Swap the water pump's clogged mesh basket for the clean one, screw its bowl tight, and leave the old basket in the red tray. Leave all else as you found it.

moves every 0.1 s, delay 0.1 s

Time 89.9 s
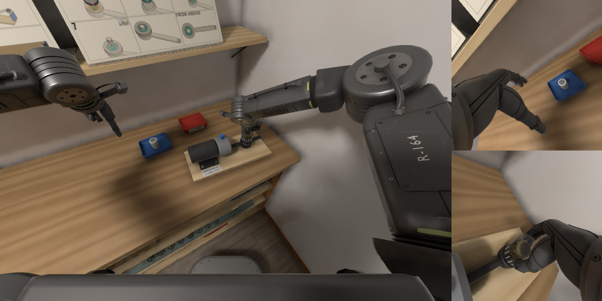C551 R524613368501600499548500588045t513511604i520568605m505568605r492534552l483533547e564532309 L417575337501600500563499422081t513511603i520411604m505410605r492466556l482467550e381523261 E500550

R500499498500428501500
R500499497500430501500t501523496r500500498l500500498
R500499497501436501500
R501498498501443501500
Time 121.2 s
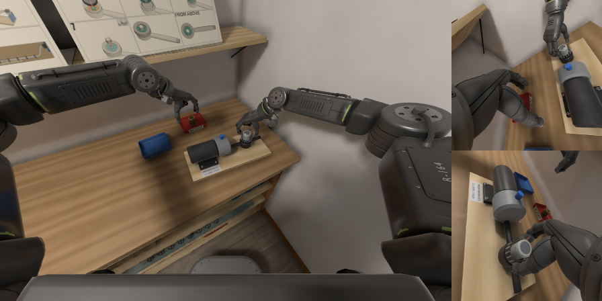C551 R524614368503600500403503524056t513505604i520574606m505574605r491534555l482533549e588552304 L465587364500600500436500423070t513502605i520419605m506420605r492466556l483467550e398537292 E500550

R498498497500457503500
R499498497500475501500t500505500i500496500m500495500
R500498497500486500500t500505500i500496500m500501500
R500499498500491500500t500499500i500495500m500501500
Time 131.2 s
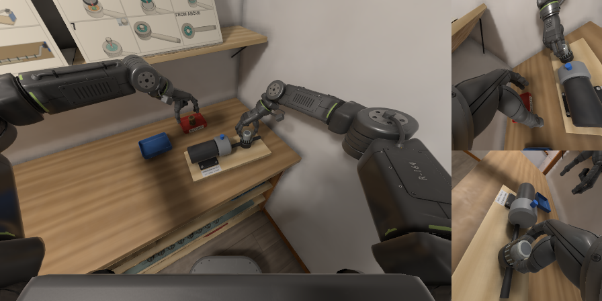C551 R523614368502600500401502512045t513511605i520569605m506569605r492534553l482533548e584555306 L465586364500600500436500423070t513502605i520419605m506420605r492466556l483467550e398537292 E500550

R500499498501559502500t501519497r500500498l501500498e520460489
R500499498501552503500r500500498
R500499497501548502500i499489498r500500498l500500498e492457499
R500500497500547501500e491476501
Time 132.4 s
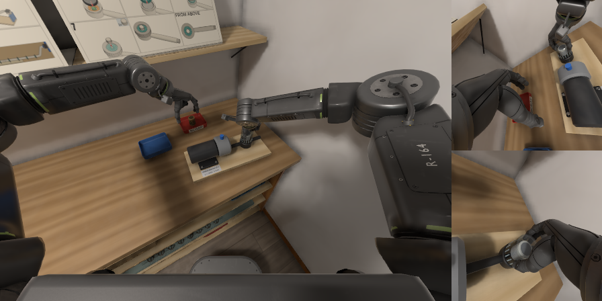C551 R523615367499600499551501586045t514510605i520568605m505568605r492534548l482534544e574540308 L465587364500600500436500423070t513502605i520419605m506420605r492466556l483467550e398537292 E500550

R500498498501550499500t500520497i499489499m500489498r499501499l500501499e444493504
R500498498500530499500t500514499i499493500m500493499
R500499498500516499500t501503500i500498500m500498500r501500500l500500501e477499500
R501499497500505500500t501499500i500501500m500501500r501499501l500499501
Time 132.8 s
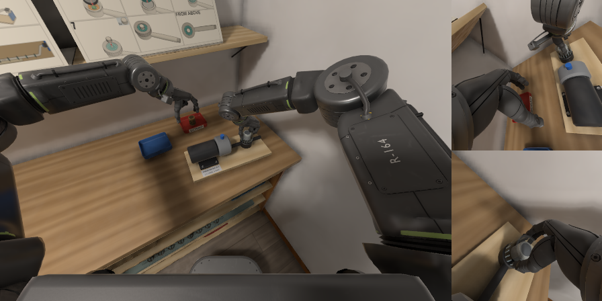C551 R524614367500600500588500547046t513510605i520568606m505568605r491535547l482535543e555536310 L465587364500600500436500423070t513502605i520419605m506420605r492466556l483467550e398537292 E500550

R500499498500484500500t501499500i500502500e503488497
R500499498499462500500t501499500i500502500m500502500e524487496
R501500498499444499500t500498500i500502500m500502500e549496495
R501499498500434500500t500496500i500504500m500504500r499500501l500500501e566508493
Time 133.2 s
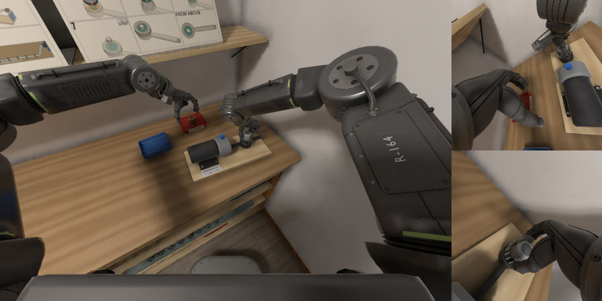C551 R523614367500600500576500565050t514508605i520571606m505570606r493534548l482534544e555533310 L465587363500600500436500423070t513502605i520419605m506420605r492466556l483467550e398537292 E500550

R501500498500429501500t499497500r499500503l500500503e571515489
R501499498500427501500i500502500r500499503e567518485
R501498498500428501500r500500505l500500501
R501499498501430500500t499500500l500500501
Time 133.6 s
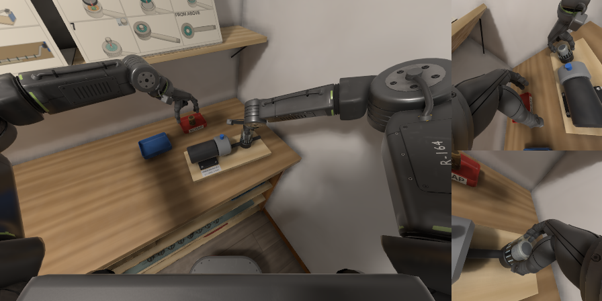C551 R523615367501600498503502600056t514505605i520574606m505574606r492533551l482534547e576536307 L465587364500600500436500423070t513502605i520419605m506420605r492466556l483467550e398537292 E500550

R501498499501437501500r500500503l501499503
R501498501502443502500
R501498502502447502500r500500502
R501498502501445502500l500500501
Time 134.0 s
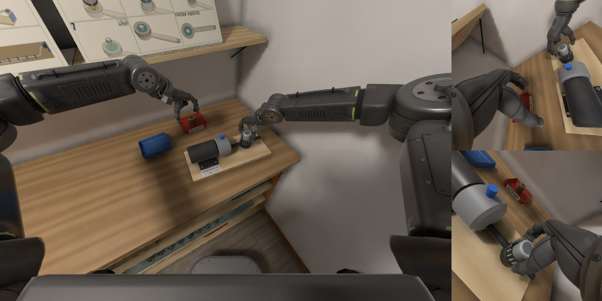C551 R523615367502600499435502576057t513505605i520574606m505574606r492533554l482533549e587539303 L465587364500600500436500423070t513502605i520419605m506420605r492466556l483467550e398537292 E500550

R501499500500442501500
R501499499500436501500
R500499498500432502500m500498500
R498499497500444503500t500504500i500497500m500495500
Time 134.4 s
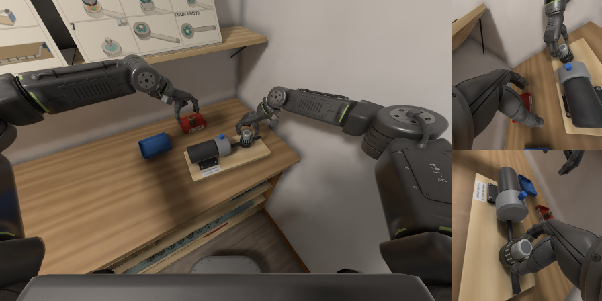C551 R523614368503600500402503518056t513505605i520574606m505574606r492534556l482533550e587554304 L465587364500600500436500423070t513502605i520419605m506420605r492466556l483467550e398537292 E500550

R498499497500463502500
R499499497500479501500i500497500m500495500
R501499498500488500500t500504500i500496500m500495500
R501499498500492500500t499499500m500495500
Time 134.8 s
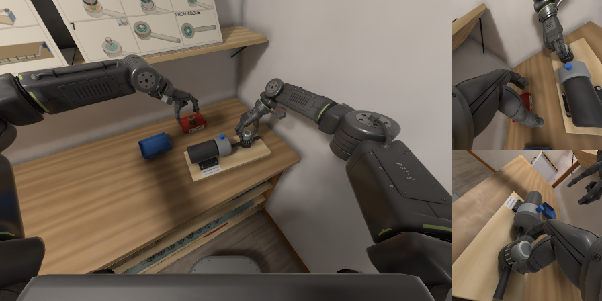C551 R523614367500600500403500474050t513508605i520571606m505569606r492534556l482533550e575560308 L465587363500600500436500423070t513502605i520419605m506420605r492466556l483467550e398537292 E500550

R501499499500495499500i500496500m500500499
R501499499500497499500t499502500i500500499m500498499
Rt500511499i500496499m500495498r500500498l500500499
R501499498t501518498i499493499m500490498l500500498
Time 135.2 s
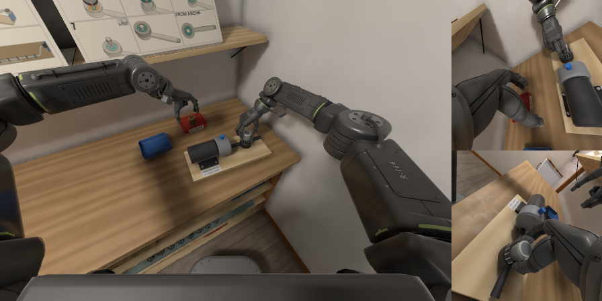C551 R523614367500600500405500468047t513508605i520569605m505568605r492534555l482533550e572560309 L465587363500600500436500423070t513502605i520419605m506420605r492466556l483467550e398537292 E500550

Rt501520497i499491499m500489498r500500497l501500498
Rt501520497i499489499m500487498l501501498
Rr500500498l501501498
R501499498501507500500r500500498l500500498e507496499
R501499498501524500500r500500498l500500498
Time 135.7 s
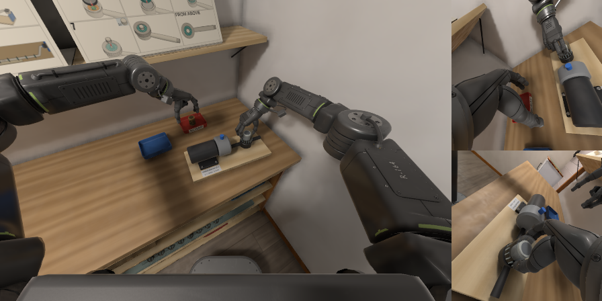C551 R523614367500600500405500469045t512510605i520567605m504567605r492534552l483534547e572560309 L465587363500600500436500423070t513502605i520419605m506420605r492466556l483467550e398537292 E500550

R501500498501543500500
R502500498500559500500r500500498l500500498e549482482
R502500498500565501500
R501499498501562502500r500500498l500501498
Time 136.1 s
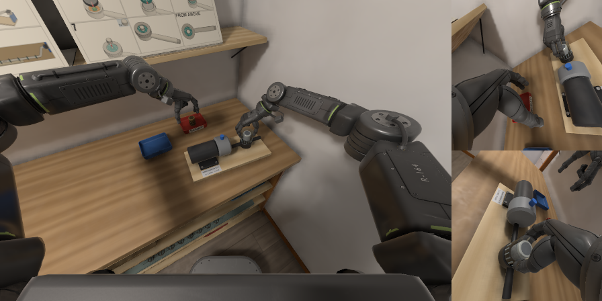C551 R523615367502600500400502508045t512510605i520568605m505567606r492534550l482533545e584557306 L465587363500600500436500423070t513502605i520419605m506420605r492466556l483467550e398537292 E500550

R501499498501556502500e507455494
R501500497501551502500e497461498
R501500497500550501500r499501499l500501499e494480501
R501500497501550501500e496505503
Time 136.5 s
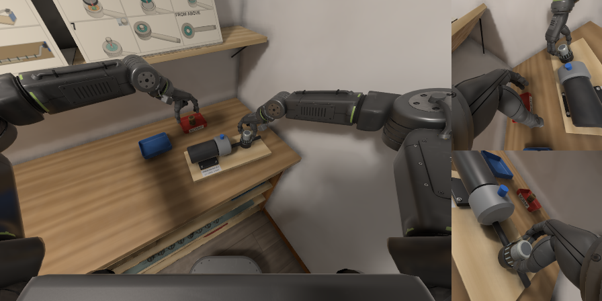C551 R523614367501600500429501570045t512510605i521568605m505567606r492534549l482534543e589543302 L465587364500600500436500423070t513502605i520419605m506420605r492466556l483467550e398537292 E500550

R501500498501555501500
R501500498502562501500
R501499498501569500500t503519497i498489499m500486497r500501499e462503517
R500500498501573500500e444490520
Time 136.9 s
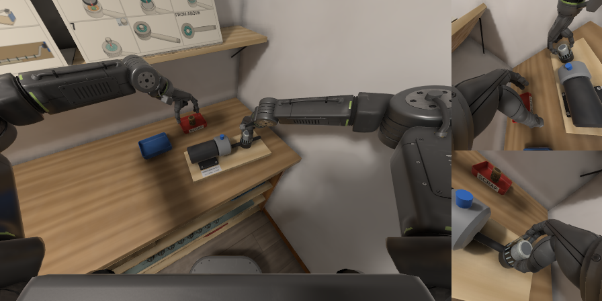C551 R523615367500600499493501600045t512511605i521569605m505568606r491534548l482535543e584545305 L465587363500600500436500423070t513502605i520419605m506420605r492466556l483467550e398537292 E500550

R500500498501575499500e427475518
R501500498501575498500e418476514
R500499498501565498500e425484508
R500499498501545499500e446493504
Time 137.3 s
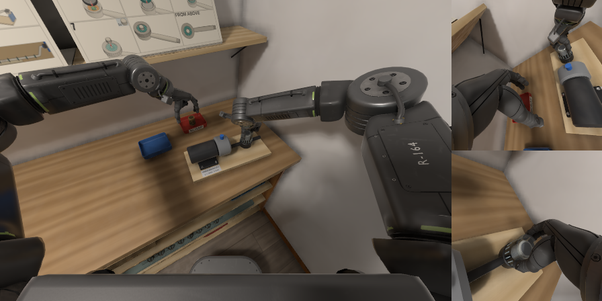C551 R523615367499600500571501570045t514510605i520568605m504567605r492535547l482535542e560537310 L465587364500600500436500423070t513502605i520419605m506420605r492466556l483467550e398537292 E500550

R500499498501526499500t499511499i499494500m501493499
R501499498500515500500t500501500i500499500m500499500e478500501
R501499498500501500500t500499500i500501500m500501500
R500499499500480500500t500499500i500502500m500501500
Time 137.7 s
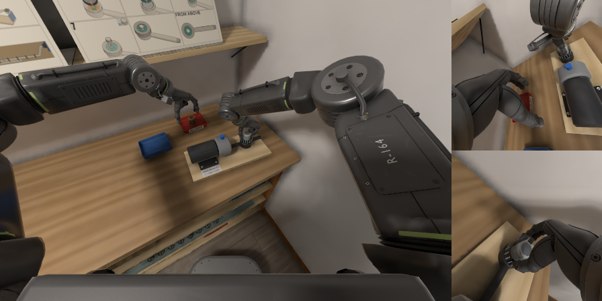C551 R523615367500600500589500545046t514510605i520569606m505568606r492535547l482535542e553536310 L465587363500600500436500423070t513502605i520419605m506420605r492466556l483467550e398537292 E500550

R500500498500458500500t500499500i500502500m500502500
R501500498500441500500t500498500i500503500m500502500e552497495
R501499498500432500500t500495500i500504500m500505500r500499502l500499501e567509492
R501499498500428500500t499497500i500503500r500499505l500498504e572518488
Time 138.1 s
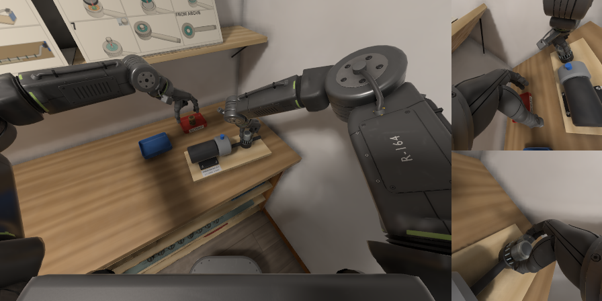C551 R523615367500600500559500581051t514507605i520572605m504571606r492535547l482535542e567534309 L465587364500600500436500423070t513502605i520419605m506420605r492466556l483467550e398537292 E500550

R501498499500427500500m501502500r500499504l500499503
R501498499500428501500l500499505
R501499498500432501500r500500502
R501498499501439501500l501499503
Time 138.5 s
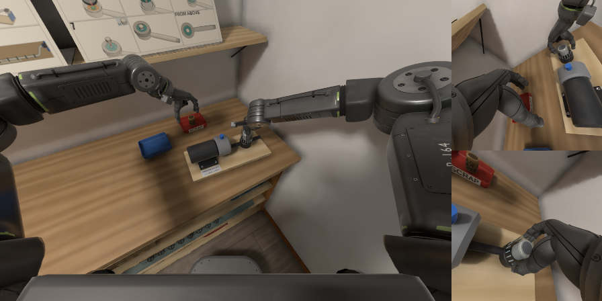C551 R523615367501600498489502599057t513505605i520574606m505574606r492534551l482533546e581537305 L465586364500600500436500423070t513502605i520419605m506420605r492466556l483467550e398537292 E500550

R501497501502445502500r500500502l501500502
R501497502502448502500m500499499r500500502
R501498501501447502500l500500501
R501499500500444502500r500500502
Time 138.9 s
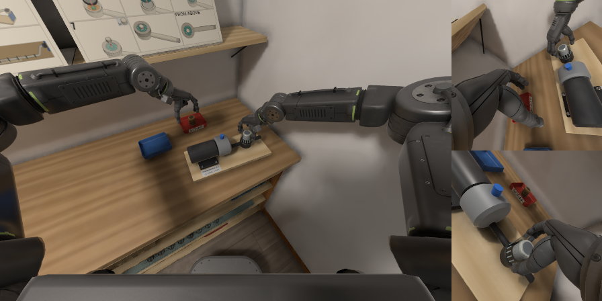C551 R523614367502600500423502564056t513505605i520574606m505574605r492534554l482533549e590546303 L465586364500600500436500423070t513502605i520419605m506420605r492466556l483467550e398537292 E500550

R501499499500438502500
R500499499500433502500i499499500m500498500
R498499498500445502500t499504500i499496500m500495501
R498499497500463502500
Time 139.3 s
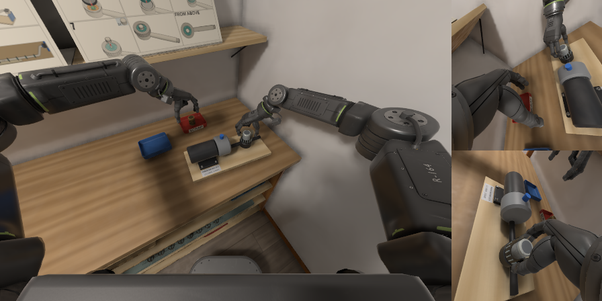C551 R523614368501600500400501498056t513505605i520574605m505573605r492534555l482533550e579559307 L465586364500600500436500423070t513502605i520419605m506420605r492466556l483467550e398537292 E500550

R499499497500479501500i500496500m500495500
R501499497500487500500t500504500i500496500m500494500
R501499498500492499500t500499500i500495500m500500499
hold
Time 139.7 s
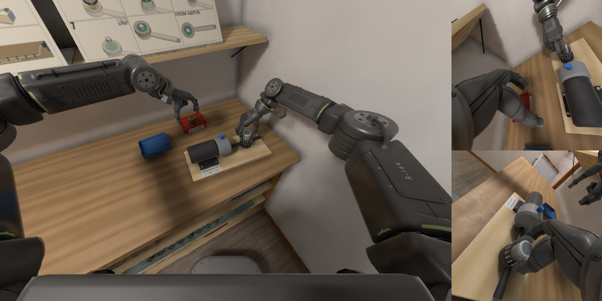C551 R523614367499600500404499473048t513508605i520569606m505569606r492534555l482533550e574560309 L465587363500600500436500423070t513502605i520419605m506420605r492466556l483467550e398537292 E500550

R501500499501512499500t500503500i500499500m500498499e512494497
R501500499501532500500t500511499i500496499m500493499r500500498l500500499
R502500499501552500500t501519498i499492499m500490499l501500498
R502499498501564501500t501520497i499490499m500489498r500500497e547474482
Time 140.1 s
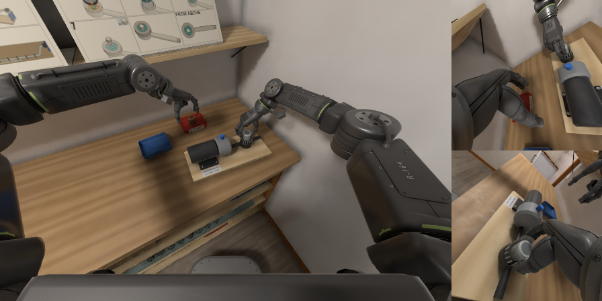C551 R523615367501600500400501490046t512509605i520568605m505568605r492534555l482533549e582558306 L465587363500600500436500423070t513502605i520419605m506420605r492466556l483467550e398537292 E500550

R501499498501564502500t502520497i499488499m500487498l501501498
R500499498501558503500t501518497m500487497r500500498l501500498
R500499498501552502500r500500498
R501500497500549502500t501519497r500500498l500500498e495472500
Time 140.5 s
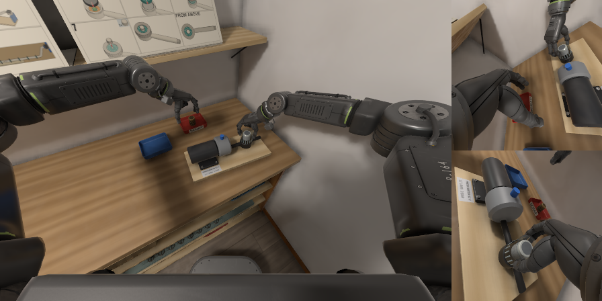C551 R523615368502600500419501558045t513510605i520567605m505568605r492534552l483533547e589545303 L465587364500600500436500423070t513502605i520419605m506420605r492466556l483467550e398537292 E500550

R501500497500549501500e497495501
R501499497501551501500t502519497r500500498l500500498e497512503
R501499498501558501500
R501499498502565500500e472509514
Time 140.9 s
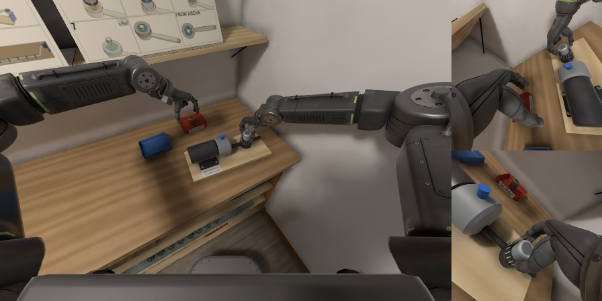C551 R523615367501600499457502590045t511511604i521568606m506569605r492534550l482533545e589543302 L465587363500600500436500423070t513502605i520419605m506420605r492466556l483467550e398537292 E500550

R500499498502571500500r500501498l500501499e454499519
R500500498501574499500e438484519
R500500498501575499500e424475516
R501499498501573499500e418478512
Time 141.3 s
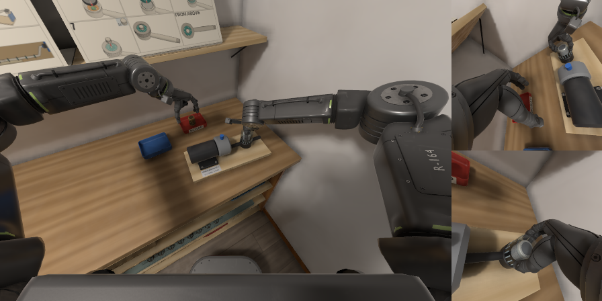C551 R523615367499600499533501594045t513510604i521568606m506568605r492534548l482534544e577543308 L465587363500600500436500423070t513502605i520419605m506420605r492466556l483467550e398537292 E500550

R500498498501558499500e434488506
R500498498501537499500t501516498i498490499m499489498r500501499l500501499
R500499498501520499500t500507500i499496500m500496500e472499501
R501499498500511499500t501500500i500501500m501500500r500499500l500500501
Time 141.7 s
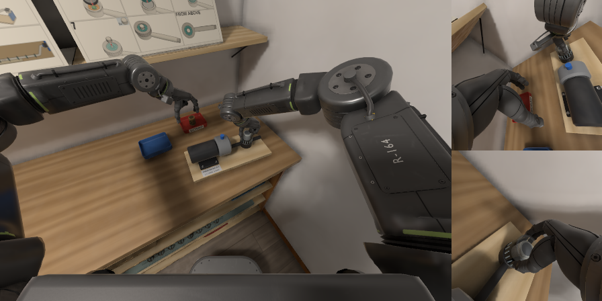C551 R524615367500600500586500550045t513510604i520567606m505568605r492535548l482534543e556537310 L465587363500600500436500423070t513502605i520419605m506420605r492466556l483467550e399537292 E500550

R500499498500492500500t500499500m501502500r500499501l500499501e497491498
R500499498500471500500t500499500i500502500m500502500
R501499498499450500500t500498500i500502500m500502500e542493496
R501500498499437500500t500496500i500505500m500504500e561504494
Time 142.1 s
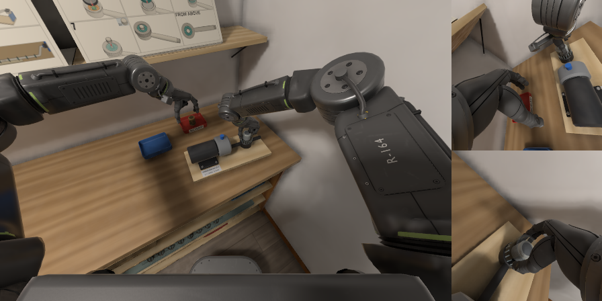C551 R523615367500600501584500554049t514508605i521570606m506570605r492534548l482534544e554534310 L465587363500600500436500423070t513502605i520419605m506420605r492466556l483467550e398537292 E500550

R501499498500430500500m500504500r500500503l501499503e570511490
R501499498501427501500t499498500r500499503e569517486
R501498498501428501500i499500500m499501500r500500506
R501499498500429501500
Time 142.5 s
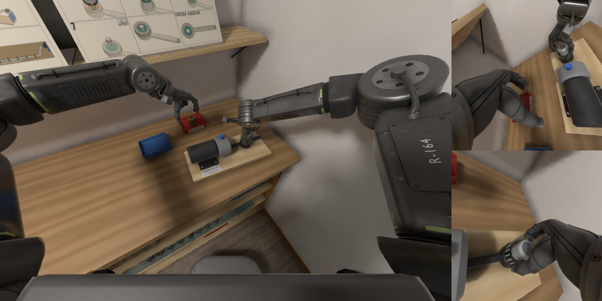C551 R523615367501600499523501597057t513505605i521574606m506574605r492534550l482533546e574536307 L465587364500600500436500423070t513502605i520419605m506420605r492466556l483467550e398537292 E500550

R501498499500434501500l500500501
R501498500501442501500l500500501
R500497502502448502500r499500501l500500501
R500498502502448502500l500500501
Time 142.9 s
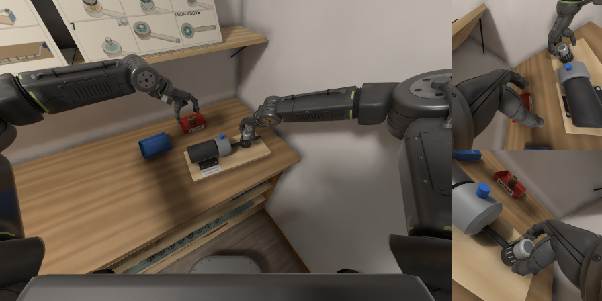C551 R523615366502600498447503585057t513505605i520574606m505575605r492534554l482533548e586538303 L465587364500600500436500423070t513502605i520419605m506420605r492466556l483467550e398537292 E500550

R501499501501446502500l500500502
R501499499500441501500
R501499499500435501500
R499499498500436502500t500503500i500498500m500496500
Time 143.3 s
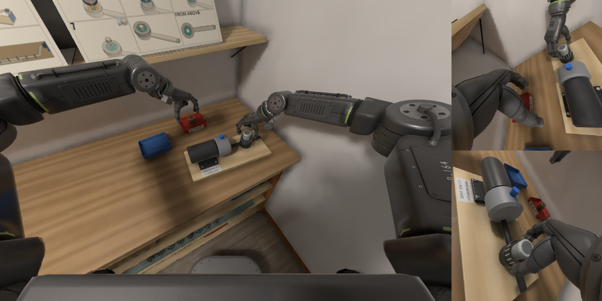C551 R523615368502600500404502529057t513505605i520574606m505574605r491534555l482533549e585556305 L465587364500600500436500423070t513502605i520419605m506420605r492466556l483467550e398537292 E500550

R498499497500452503500t500505500i500497500m500495500
R498499497500470502500i500497500m500495500
R500499497500483500500t500504500i500497500m500495500
R501499498500489499500t500499500i500496500m500495500
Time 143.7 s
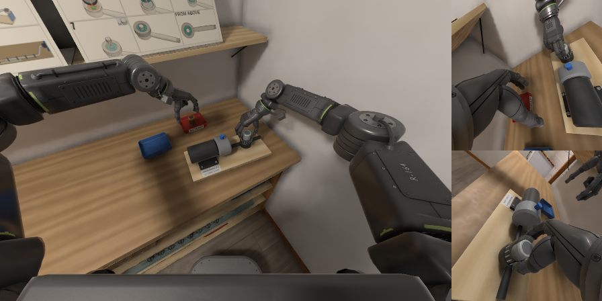C551 R523615367500600500403500477050t513508605i520571606m505570605r491534555l482533550e575560308 L465587363500600500436500423070t513502605i520419605m506420605r492466556l483467550e398537292 E500550

R501499498500493499500m500499500
Rt499500500i500501500
R501500499501498500500t500509500i500497500m501496499r500500499
Rt501517498i500494499m500492498r500500497l500500498
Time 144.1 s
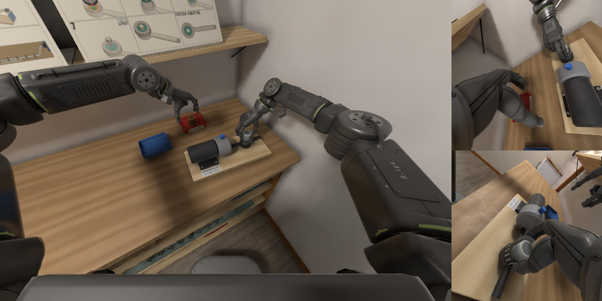C551 R523615367500600500405500469049t513507605i520569606m505569606r491534555l482533550e572561309 L465587363500600500436500423070t513502605i520419605m506420605r492466556l483467550e398537292 E500550

Rt501521497i499490499m500489498l501500498
Rt501519497
R500499498t501520496i499489498m500487497r500500498l501501498
Rt501521496i499488498r500500498
R500499498500502500500t503535490i499482497m500481494r500500498l500500498e498497502
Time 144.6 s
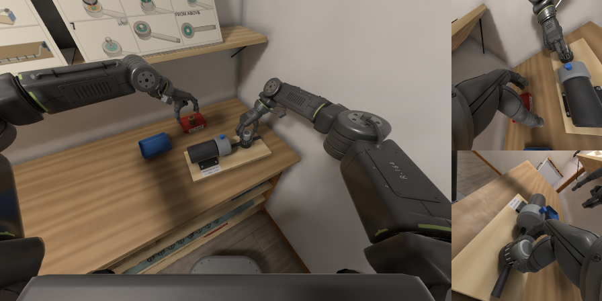C551 R523615367500600501405500468045t513510605i520568605m505568605r491534552l482533547e572561309 L465587363500600500436500423070t513502605i520419605m506420605r492466556l483467550e398537292 E500550

R501499498500505500500t505547481i498476494m500475491r500500498l500500498
R501499498500517500500r500500498
R501499498500532500500t505548479i497475493m500474490r500501498l500501498
R501499498500543500500r500501498
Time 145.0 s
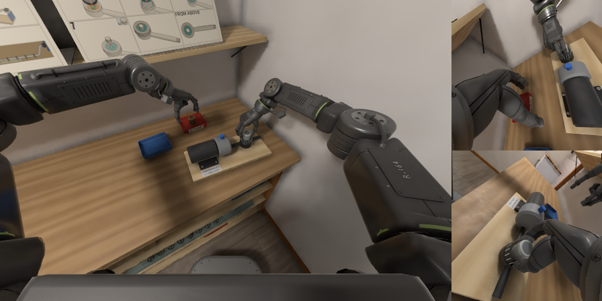C551 R523615367500600500403500475043t512511605i521567605m505567605r492534550l482533545e574559309 L465587363500600500436500423070t513502605i520419605m506420605r492466556l483467550e398537292 E500550

R501499498500548501500e538484485
R500499498500543501500
R500499498500534502500
R500499498500526501500t507547479m499473490r500501499l500501499
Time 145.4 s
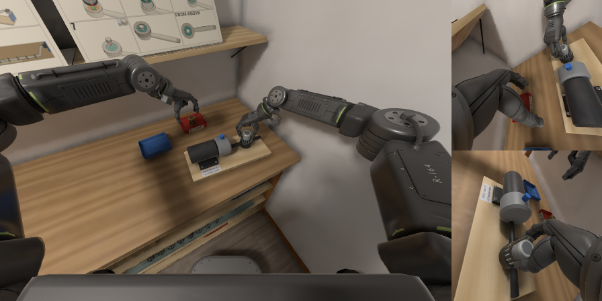C551 R523615367501600500403501525043t511511605i521567605m506567605r492535548l482534544e587555304 L465587364500600500436500423070t513502605i520419605m506420605r492466556l483467550e398537292 E500550

R500499498501522501500
R501499498501521500500t508544483i496477495m499475492
R501499498500521500500t508540486i496479496m499477493r500501499e498479500
R501499498500521500500t509543483i496477495m499475491
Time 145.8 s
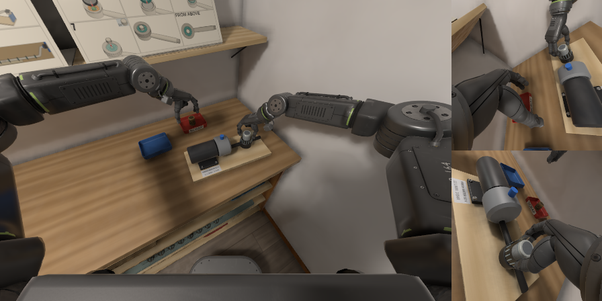C551 R523615367500600500414500552043t510511604i521567605m506568605r492535547l482535543e590550302 L465587363500600500436500423070t513502605i520419605m506420605r492466556l483467550e398537292 E500550

R501499499500521500500t509547480i496474494m499473490
R501499499500521500500t510547479i497473493
R501499499500521500500i497474493e495489501
R501499499500518500500
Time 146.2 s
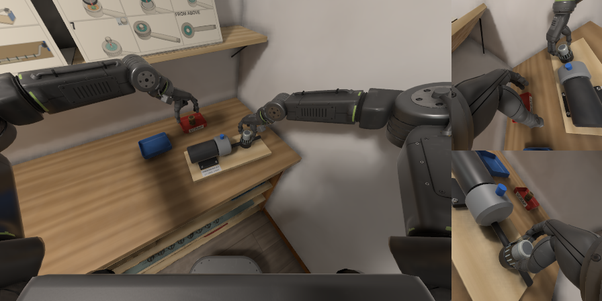C551 R523615367500600500429500571043t510512604i520568605m505568605r492536547l482535543e589542302 L465587363500600500436500423070t513502605i520419605m506420605r492466556l483467550e398537292 E500550

R501499498500514500500
R501499499500511500500
R501499499500509500500
R501499499500508500500t513547479m499472489
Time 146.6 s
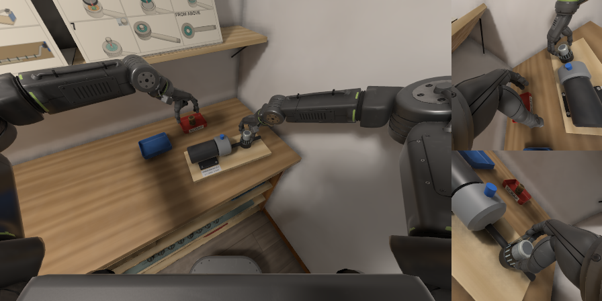C551 R523615367500600500443500582043t509512604i521567605m506568605r492536547l482535543e588540302 L465587363500600500436500423070t513502605i520419605m506420605r492466556l483467550e398537292 E500550

R501499499500508500500
R501499499500499500500
hold
Rt516547478i496474493
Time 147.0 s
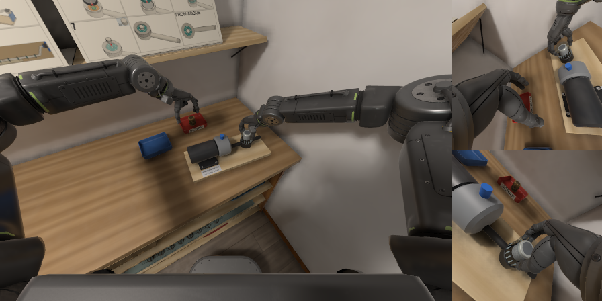C551 R523615367500600500447500585043t508512604i521567605m507568605r492536547l482535543e588540303 L465587364500600500436500423070t513502605i520419605m506420605r492466556l483467550e398537292 E500550

hold
hold
R500499498500499500500t511534490i497482496m498481494
R500499498500497500500t503508500i499496500m499495500
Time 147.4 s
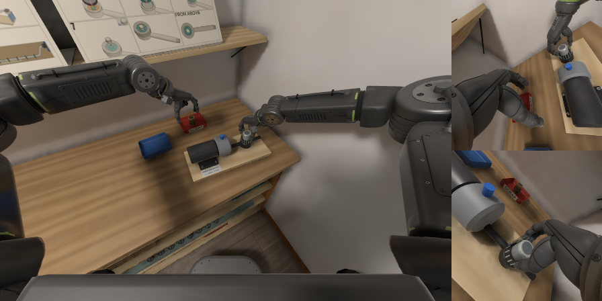C551 R523615367500600500444500583043t510511604i521567605m506568605r492536547l482535543e588540302 L465587363500600500436500423070t513502605i520419605m506420605r492466556l483467550e398537292 E500550

Rt500499500i500501500m500501500
R500499498500499500500t500499500i500501500m501501500
R501498498t500499500i500502500m501502500
R501496498t500498500i500502500m500502500
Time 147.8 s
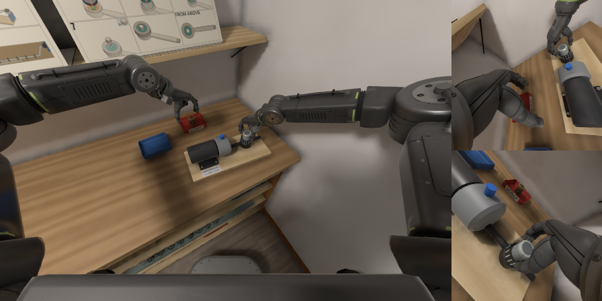C551 R523615367500600500441500581048t509509604i521569605m506570606r492536547l482535543e588540302 L465587363500600500436500423070t513502605i520419605m506420605r492466556l483467550e398537292 E500550

R500489499t501494499i500506500m500506500r500500501l500500501
R500480499t502490499i499511499m499512499r500497503l501497503
R500467499t503488500i499512500m499514499r500498505l500499503
R499457498t502497501i499505500m499505500r500499503l501498505e503481494
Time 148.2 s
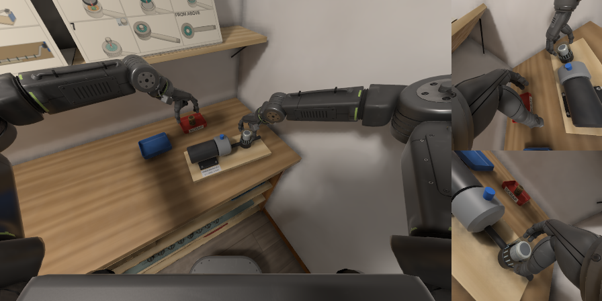C551 R523611367500600500441500581064t510502604i521578605m506579606r492534549l482534544e589538301 L465587364500600500436500423070t513502605i520419605m506420605r492466556l483467550e398537292 E500550

R496449495500502500500t502496500i499506500m500505500r500500502e501473492
R492445490500505500500t501496500i499506499m500505500r500501503l500499503
R485446483500510500500i499504500m500504500
R479450478500514500500i500499500m500500499r500500503l500500501
